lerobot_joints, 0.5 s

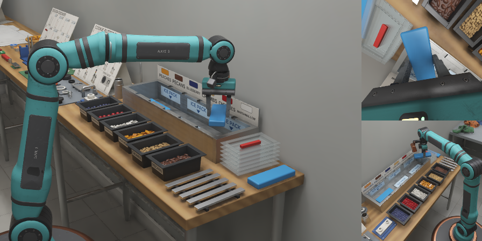R joints -39 7 87 0 85 -69, 586 417 162, 1 0 -100, -95 -30 0, 54. Camera 1153 -1058 782, -40 83 -38, 90 43 -1
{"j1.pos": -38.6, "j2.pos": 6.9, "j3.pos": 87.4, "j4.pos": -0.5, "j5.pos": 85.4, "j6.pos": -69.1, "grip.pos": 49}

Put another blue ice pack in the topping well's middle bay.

{"j1.pos": -50.4, "j2.pos": 5.2, "j3.pos": 91.7, "j4.pos": -0.1, "j5.pos": 82.9, "j6.pos": -80.8, "grip.pos": 40}
